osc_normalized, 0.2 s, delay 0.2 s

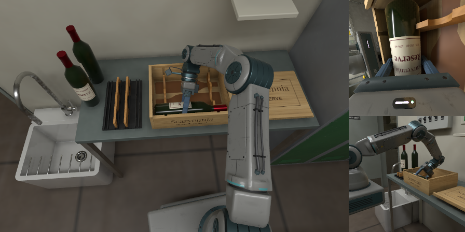R 539 20 54, -69 29 -66, 67 -9 -74, 78. Base. Camera 108 137 824, 47 -8 -88, -19 -98 -1

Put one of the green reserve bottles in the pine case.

[0.060, -0.024, 0.055, 0.000, 0.000, 0.000, -0.42, 0.000, 0.000, 0.000]
